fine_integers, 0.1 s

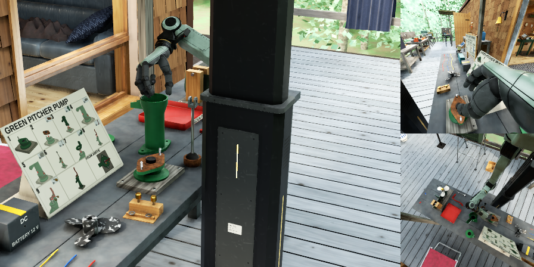R -12 359 1062, -38 -46 -80, -85 52 10, 49, tips 20 23 149, 31 90 150, 8 91 150, -14 48 79. Base. Camera -1800 -665 1761, 83 40 -38, 44 -90 1
-1186,35927,106200,12708,-21873,2864,4853,1961,2285,14884,3052,9008,15026,787,9087,14991,-1353,4836,7927,0,0,0

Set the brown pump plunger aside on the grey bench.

699,35199,107443,10826,-22026,2652,5021,1962,2174,14883,3049,8983,14971,814,9055,14963,-1356,4837,7892,-1,-1,-3
